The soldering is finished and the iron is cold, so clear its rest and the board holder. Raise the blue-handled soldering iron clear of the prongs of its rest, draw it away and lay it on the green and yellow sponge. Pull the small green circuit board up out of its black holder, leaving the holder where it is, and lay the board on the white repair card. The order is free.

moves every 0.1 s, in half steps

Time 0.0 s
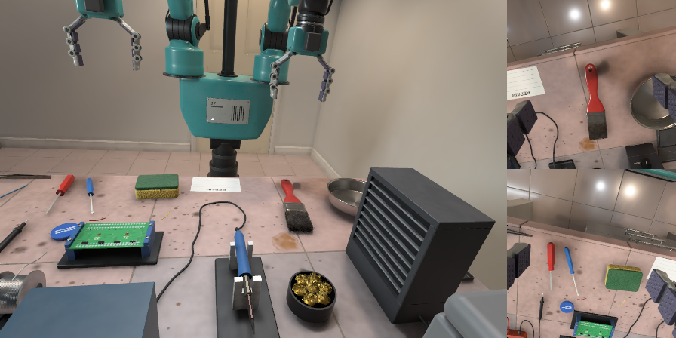C525 R414518424500600500599500515116e429406515 L532526425500600500599500515116e525412515

R501496503 L501498503
R501502503 L501502503
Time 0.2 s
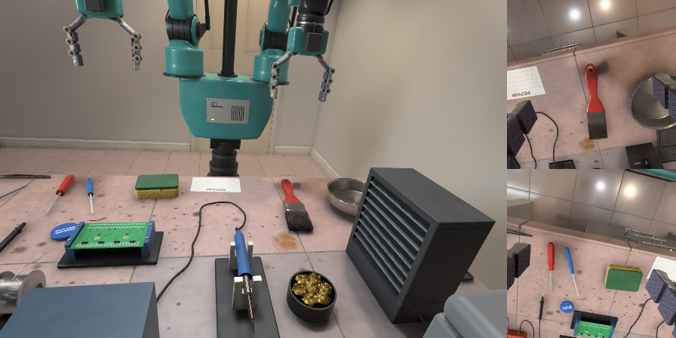C525 R414518424500600500599500515116e429406515 L532526425500600500599500515116e525412515

R501514503e500518496 L501514503e500520496
R501532503e500536496 L501530503e500536496
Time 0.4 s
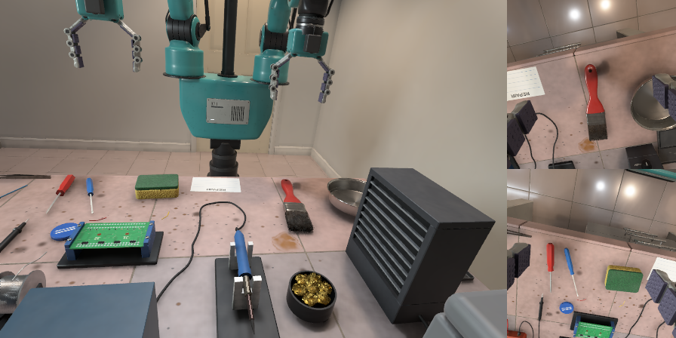C525 R414519424500600500599500515116e429407515 L532527425500600500599500515116e525412515

R499548502e499550493 L499550502e500552494
R499558502e499556491 L499558502e501556492
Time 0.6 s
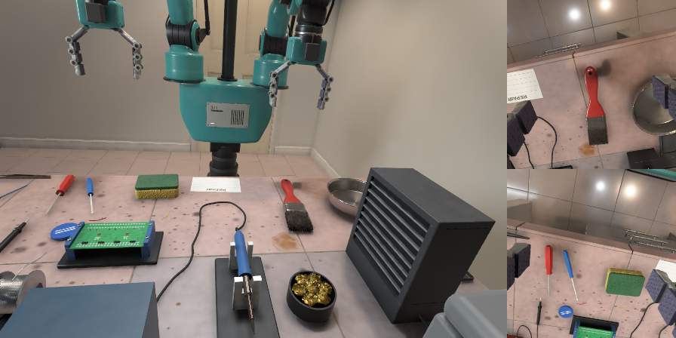C525 R414523424500600500599500515116e429411515 L532531425500600500599500515116e525416515

R501558503e499556491 L499558502e501556492
R501552503e500554494 L501550503e500554494
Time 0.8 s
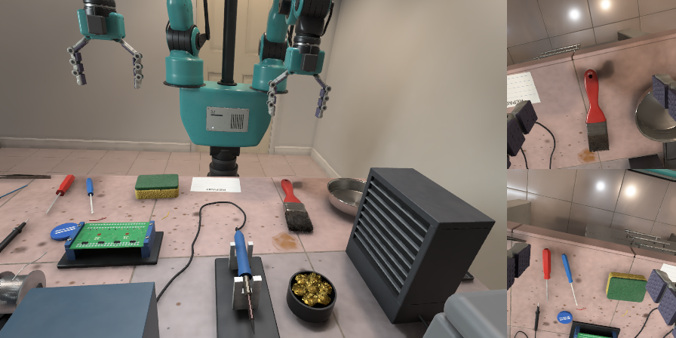C525 R414530424500600500599500515116e429415514 L532538425500600500599500515116e525421514

R501546503e500552496 L501546503e502554496
R501546503e500554496 L501548503e502554496
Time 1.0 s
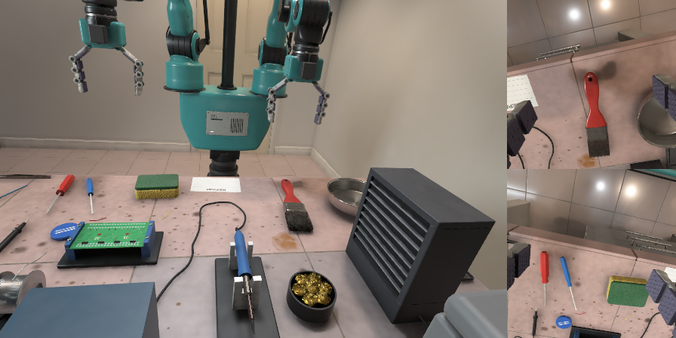C525 R414533424500600500599500515116e429420514 L532541425500600500599500515116e525425514

R501546503e499554497 L502548501e502554496
R502538501e500552500 L502540501e500552500
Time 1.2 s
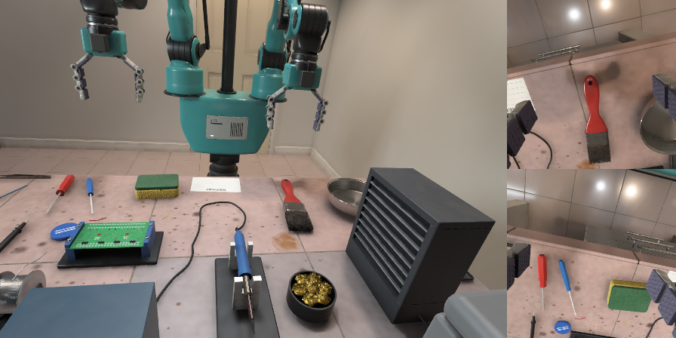C525 R414538424500600500599500515116e429424514 L532547425500600500599500515116e525430514

R500522500e501538503 L502522501e500538504
hold
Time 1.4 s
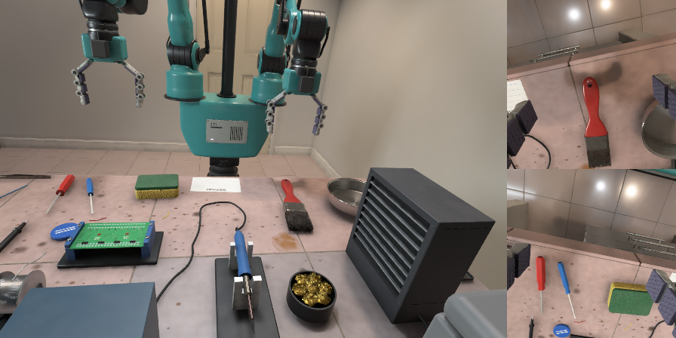C525 R414540424500600500599500515116e429428515 L532549425500600500599500515116e525434515

hold
hold
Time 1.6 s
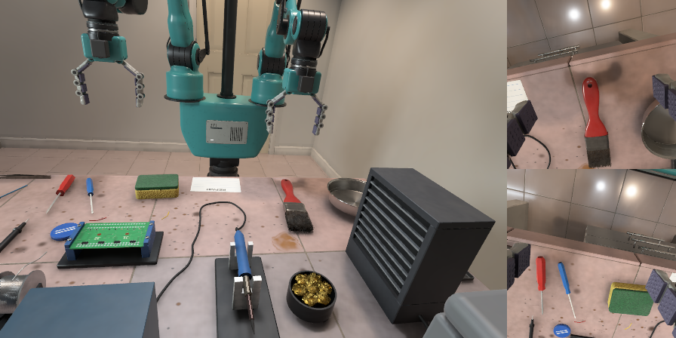C525 R414540424500600500599500515116e429429515 L532549425500600500599500515116e525434515

hold
R511502474497484501472 L479500478492508503460
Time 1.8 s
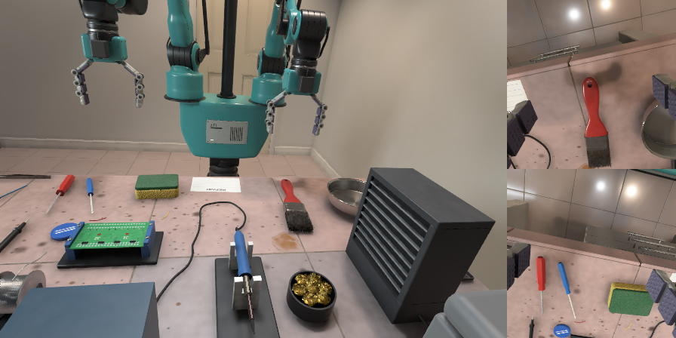C525 R414540424500600500599500515116e429429515 L532549425500600500599500515116e525434515

R520504446497468501500 L458500455485516505460
R527506423497456503500 L440502430480524507460
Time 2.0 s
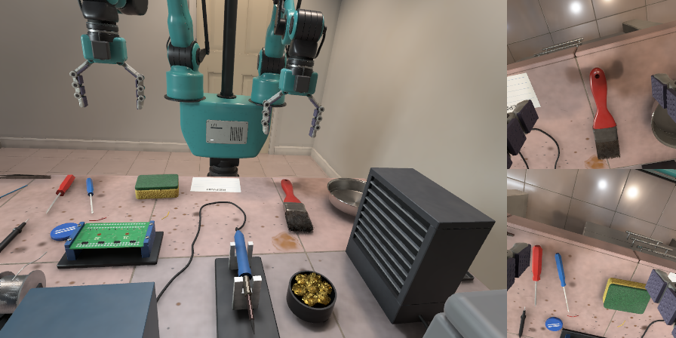C525 R416541418500600499597501526111e429430513 L528549421498600495600502509108e524435514

R529508414497452503500 L432504418477526508460
R530508415497452503500 L427502414475528509460
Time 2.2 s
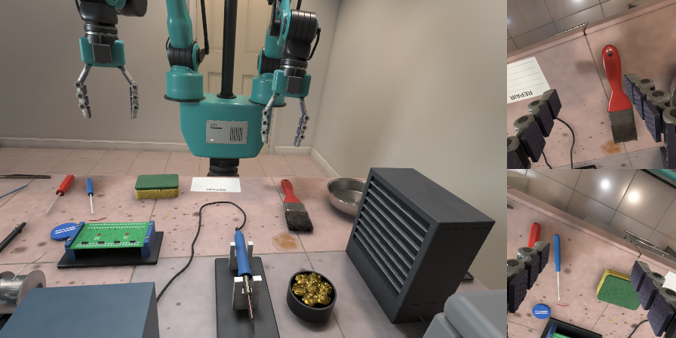C525 R418542411499600499592502539088e429432507 L522550413495599489600505501069e523436512

R530508415495452502500 L425502415472530510460
R530508417495452502500 L425502415472530510460
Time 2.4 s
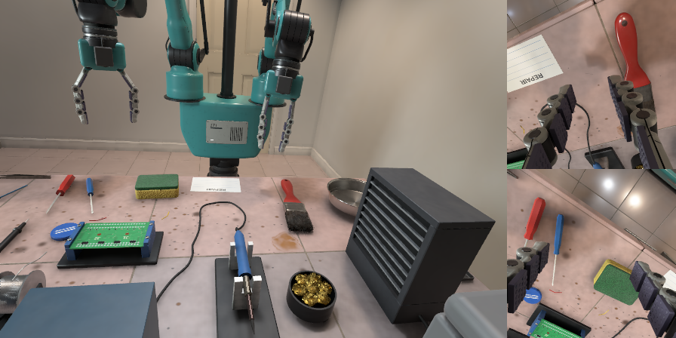C525 R421543403498600498585503552088e430435501 L515550406491598482599507491026e521438509

R529510414495452502500 L425504415472530510461
R530510415495452502500 L425504413472530510500
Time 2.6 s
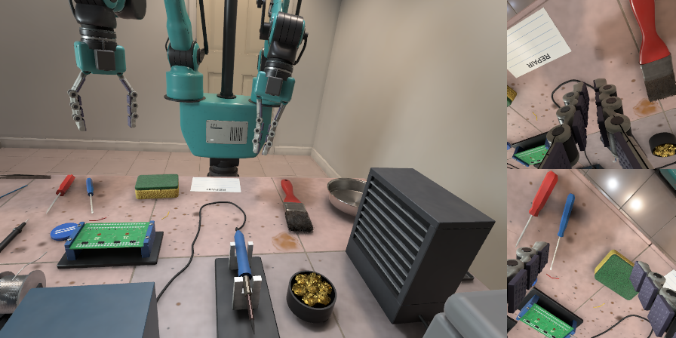C525 R423544396498600496577504564088e430438496 L509551398487596476598509482000e520440506

R530510415495452502500 L425504413472530510500
R530510417495452502500 L425506413472530510500
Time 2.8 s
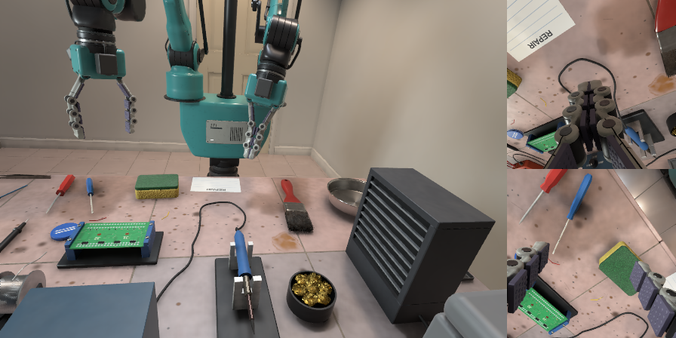C525 R426545388498600495567505574088e431441491 L502551390482594470596510473000e519442503

R530512417495452502500 L425506415472530510500
R530514417495452502500 L425508413472528510500
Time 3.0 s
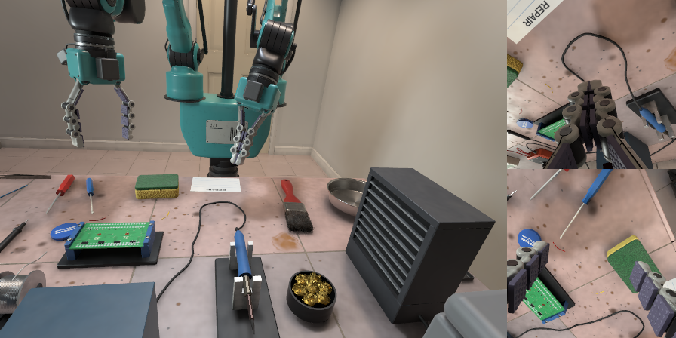C525 R428546383498600494558506581088e432445486 L497552385478591466593510466000e518445499

R530514417495452502500 L425510415472528510500
R530516417495452502500 L425512413473530508500
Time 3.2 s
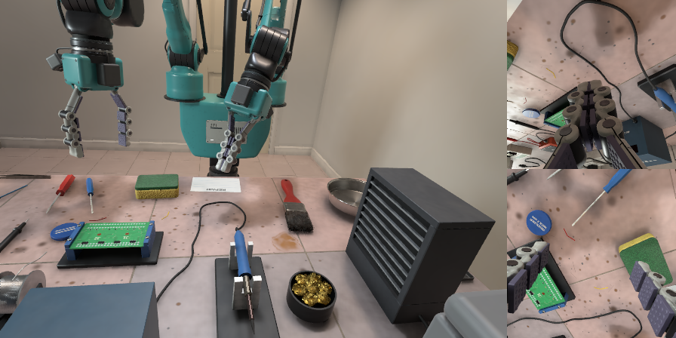C525 R431548373499600493543507590088e433450481 L489554375471587460589509455000e516449495

R530516417495452502500 L426514416473530508500
R530518417495452502500 L426516416472530510500
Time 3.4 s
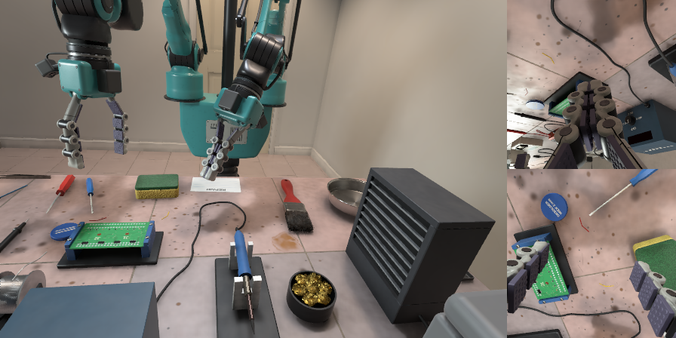C525 R433549368499600492532508594088e433455475 L484555370467584457585508449000e515454490

R530518417495452502500 L427518418472530510500
R529520419495452502500 L429520419474528511500
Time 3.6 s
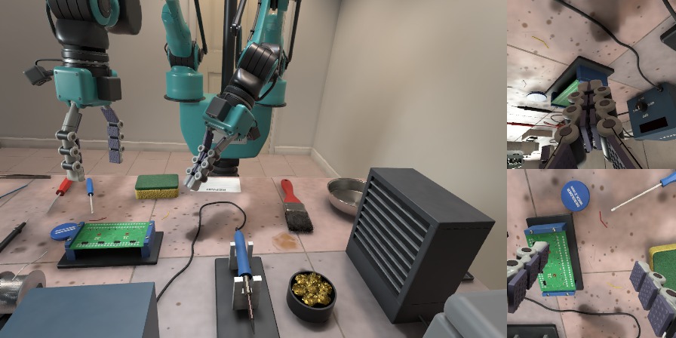C525 R436552359500600490515510598088e434462470 L476557361459578454579505439000e513460485

R531522420495452502500 L434520423475526509500
R529524423495456502500 L442520435477524508500
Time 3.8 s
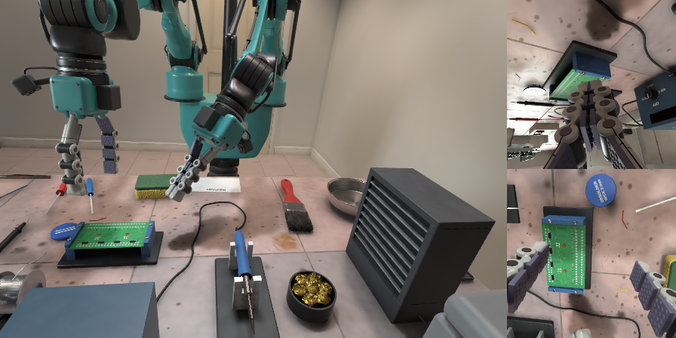C525 R438554351501599490500510599088e435469465 L470559354453574452574503433000e512467481

R525522433495460502500 L456516449482520508500
R517514457497474501500 L474508470
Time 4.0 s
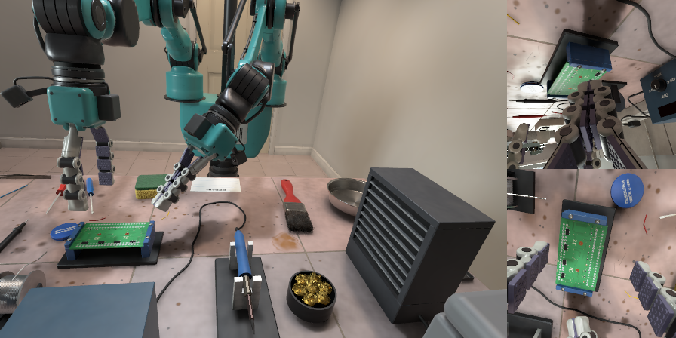C525 R440556345501599489489511599088e436479461 L467561350449571451570501428000e511473477

R508506481497486501500
R503498497 L496496498
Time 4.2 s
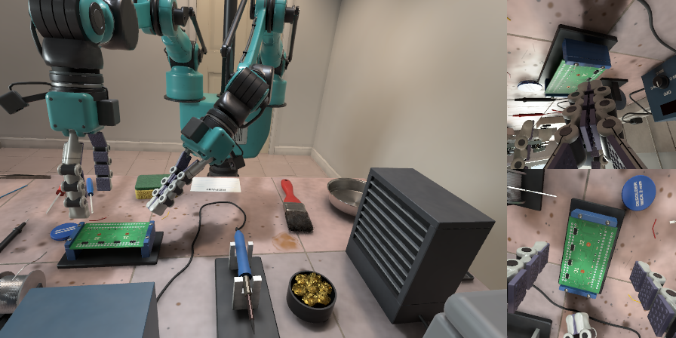C525 R441557344502599489485511598088e436484459 L466561348448570451569501428000e511475476

L499496502497500501500
L501498503
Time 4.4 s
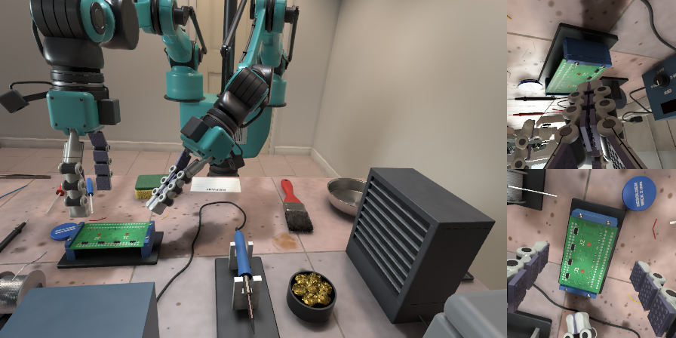C525 R441557344502599488485512598088e436484459 L465561349448570451569500428000e511475476

hold
hold
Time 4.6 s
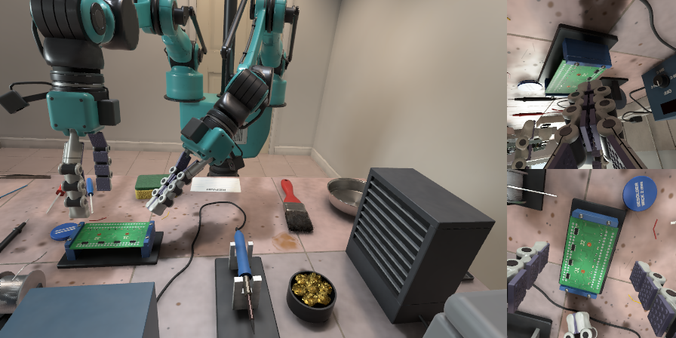C525 R441557344502599488485512598088e436484459 L466561348448569450569500428000e511475476

hold
L501494503
R502492505 L503492503
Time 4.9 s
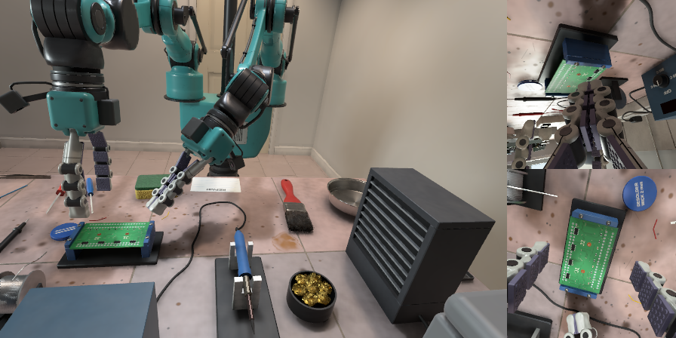C525 R441557344502599488485512598088e436484459 L466561349448569450569500428000e511475476

R501492507
L503492503
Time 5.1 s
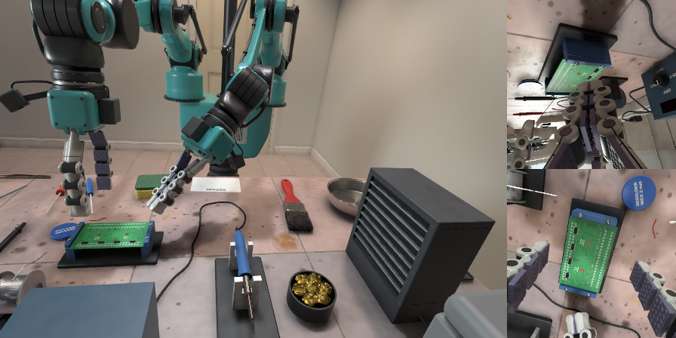C525 R441556344502599488485512598088e436483459 L466561349448569450569500428000e511475476

hold
hold
hold
